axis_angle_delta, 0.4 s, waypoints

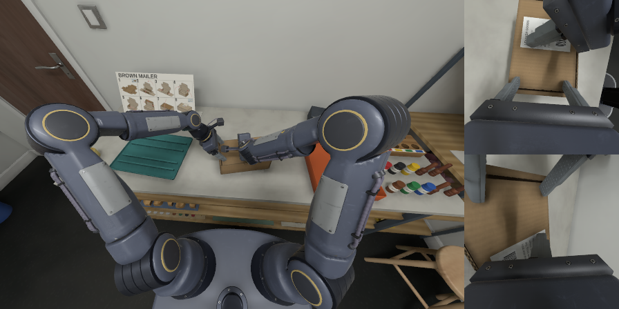R 541 -17 92, 74 14 -66, 65 12 75, 0. L 499 68 91, 12 -49 -86, -98 -19 -3, 89. Base. Camera 46 4 648, 61 3 -79, 4 -100 0

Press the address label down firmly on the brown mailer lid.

right position: -7.7 -1.5 -0.5; rotation: -0.21 0.97 0.12 0.8
left position: 0.0 0.0 -0.8; rotation: 0.69 0.72 -0.08 0.6; gripper: 9.0
base: 0.0 0.0 0.0
